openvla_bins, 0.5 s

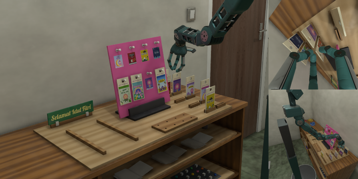R 234 -126 1980, -19 88 43, -34 35 -87, 13, tips 0 -9 152, 24 14 152, -7 4 153. Base. Camera 676, -4 -95 -30

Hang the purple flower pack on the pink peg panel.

126 138 142 127 128 127 21 128 128 128 128 128 128 128 128 128 128 128 128
